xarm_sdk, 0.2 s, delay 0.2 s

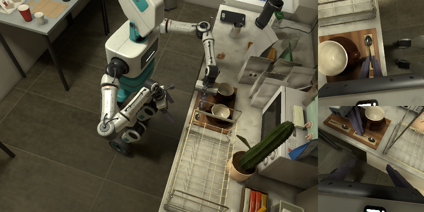R 392 -168 107, 43 25 -87, 49 -87 -1, 121. L 518 -4 48, 4 -21 -98, -98 -17 0, 12. Base. Camera 608 -906 1238, -22 53 -82, 89 46 6
right.set_servo_cartesian([392.5, -168.4, 107.2, -179.4, -29.8, 29.0])
right.set_gripper_position(804)
left.set_servo_cartesian([518.4, -3.9, 48.0, 179.9, -12.4, -79.9])
left.set_gripper_position(78)
base.move(0.0, 0.0, 0.0)

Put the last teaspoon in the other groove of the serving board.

right.set_servo_cartesian([392.2, -168.4, 107.4, -179.4, -29.8, 29.0])
left.set_servo_cartesian([489.0, 11.3, 106.4, 179.9, -11.9, -79.9])
left.set_gripper_position(343)
base.move(0.1, -0.1, 0.0)
